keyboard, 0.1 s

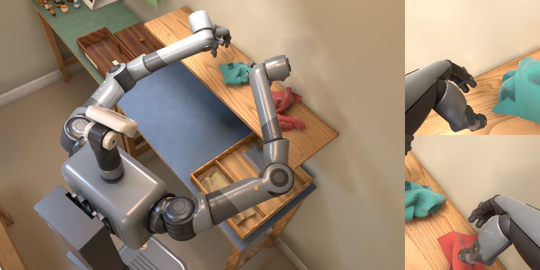R 309 959 916, -1 100 9, 47 -7 88, 54, tips 17 12 124, 27 82 124, 6 83 124, -16 83 121. L 119 965 1092, 7 100 4, -58 7 -81, 55, tips 17 -11 123, 27 -82 125, 6 -83 125, -16 -83 121. Base. Camera 2259, 4 82 57, 100 -5 0

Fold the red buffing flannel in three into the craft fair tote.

R> d1 x1 L> d1 x1 B 2 0 0.2
